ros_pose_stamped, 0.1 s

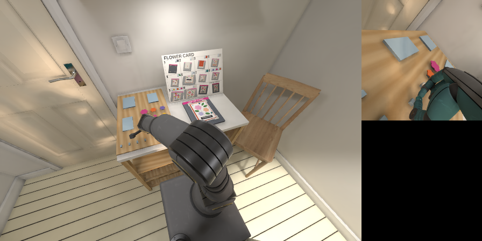R 448 191 25, 5 0 -100, 99 9 5, 2, tips 15 26 90, 16 45 92, 6 37 55. Base. Head -18 50. Camera 13 135 578, 61 -20 -77, -31 -95 0
pose: {position: {x: 0.4483, y: 0.1908, z: 0.0251}, orientation: {x: 0.674, y: 0.738, z: 0.016, w: 0.017}}
gripper: {position: 0.0020}
thumb: {thumb_x: 0.0146, thumb_y: 0.0265, thumb_z: 0.0900}
index: {index_x: 0.0160, index_y: 0.0452, index_z: 0.0916}
middle: {middle_x: 0.0055, middle_y: 0.0370, middle_z: 0.0551}
base: {forward: 0.0000, left: 0.0000, turn_left: 0.000}
head: {pan: -0.313, tilt: 0.873}

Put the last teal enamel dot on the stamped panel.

pose: {position: {x: 0.4544, y: 0.1757, z: 0.0313}, orientation: {x: 0.668, y: 0.744, z: 0.016, w: 0.017}}
gripper: {position: 0.0000}
thumb: {thumb_x: 0.0147, thumb_y: 0.0284, thumb_z: 0.0889}
index: {index_x: 0.0167, index_y: 0.0413, index_z: 0.0895}
middle: {middle_x: 0.0055, middle_y: 0.0370, middle_z: 0.0550}
head: {pan: -0.311, tilt: 0.873}
